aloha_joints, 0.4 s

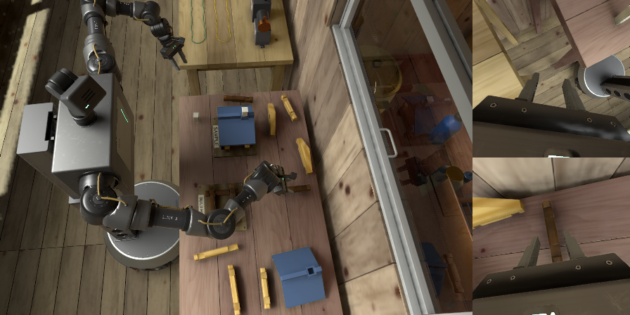R joints 69 15 -74 64 -55 -44 -63, 739 -140 63, 58 -1 -81, -1 -100 0, 47. L joints 89 104 -106 113 -53 8 -124, 327 558 95, 32 -28 -90, -68 -74 -1, 47. Torso joints 763. Base. Camera 428 -644 1428, 7 44 -90, 99 -13 1
[1.550, 1.809, -1.844, 1.964, -0.931, 0.138, -2.171, 0.43, 1.206, 0.270, -1.293, 1.115, -0.967, -0.774, -1.108, 0.43, 0.763, 0.000, 0.000, 0.000]

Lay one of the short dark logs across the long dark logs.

[1.550, 1.811, -1.844, 1.965, -0.931, 0.138, -2.171, 0.43, 1.183, 0.217, -1.358, 0.936, -0.793, -0.686, -1.243, 0.43, 0.763, 0.000, 0.000, 0.000]
